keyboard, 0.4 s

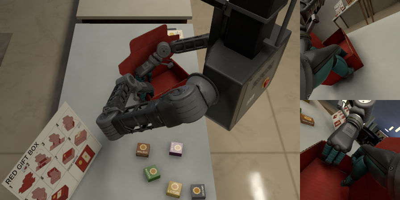R -37 1352 1224, -18 98 -9, -83 -20 -52, 27, tips 15 -3 125, 20 38 67, 5 41 67, -10 37 59. L -6 1381 1150, 2 100 5, -81 5 -58, 3, tips 16 -37 123, 22 -55 125, 5 -55 124, -12 -56 120. Base. Camera 1416, 1 77 64, 100 -1 0

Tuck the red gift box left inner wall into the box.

R> a6 r6 s4 k5 e1 j9 z2 index 0 3 -2 L> x3
